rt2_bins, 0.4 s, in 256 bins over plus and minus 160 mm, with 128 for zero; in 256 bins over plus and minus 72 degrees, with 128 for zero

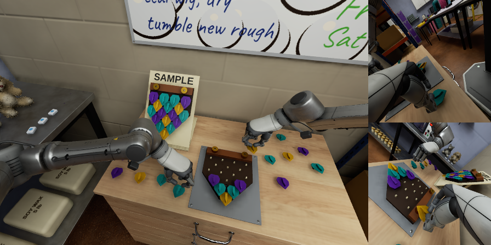R 611 -217 77, 4 2 -100, 0 100 2, 0, tips 18 41 122, 19 59 123, 7 47 71, -11 45 62. L 436 51 49, -6 -4 -100, 20 98 -5, 5, tips 17 -35 122, 19 -66 123, 6 -47 80, -11 -43 71. Base. Camera 138 7 636, 72 7 -69, 9 -100 0

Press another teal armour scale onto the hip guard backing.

0 65 175 128 126 129 115 255 129 133 125 129 124 125 128 129 127 128 129 127 128 128 127 128 128 128 244 128 128 128 128 128 128 128 128 128 128 128 128 128 128 128
